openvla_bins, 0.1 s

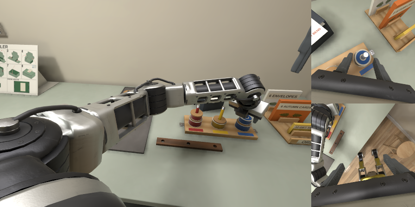R 255 -35 174, 0 83 56, 67 41 -61, 110. L 367 50 575, 45 47 76, 64 42 -64, 58. Base. Head 48 34. Camera 449, 0 -83 -56

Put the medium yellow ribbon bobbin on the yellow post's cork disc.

128 128 128 128 128 128 255 120 120 119 128 128 128 134 128 128 128 128 128
